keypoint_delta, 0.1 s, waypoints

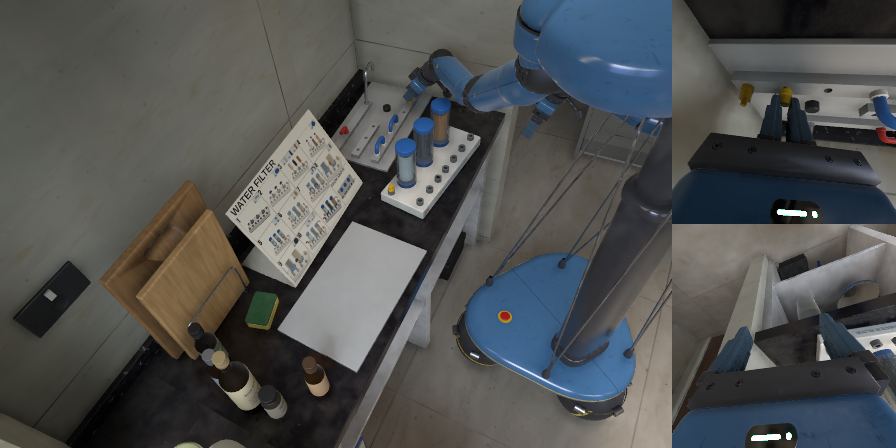R 460 1120 1193, -23 95 18, -62 0 -79, 94. L 100 1165 1442, -43 82 37, -65 0 -76, 13. Base. Camera 1988, -11 79 61, 99 13 0

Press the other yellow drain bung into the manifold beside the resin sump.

R500500500 L499480495510500510494500490 B500500500
